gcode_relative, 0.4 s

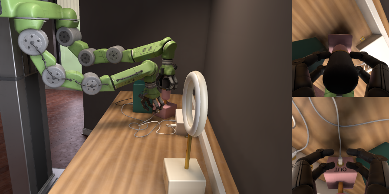R 607 46 814, 12 15 -98, -78 63 0, 26, tips 19 -21 131, 18 22 130, -18 21 130, -18 -21 131. L 673 124 919, 2 0 -100, 77 -64 1, 39, tips 19 27 130, 18 -28 130, -18 -25 130, -18 24 130. Base. Camera 648 -1212 1292, -6 95 -30, 100 8 4

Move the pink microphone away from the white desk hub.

T1 G91 G1 X-33.0 Y-65.9 Z32.6 A0.8 B1.3 C1.0 S25.6
T1 M100 (index) 0.0 -1.0 0.1
T2 G91 G1 X0.4 Y0.6 Z10.5 A0.0 B0.0 C0.0 S24.1
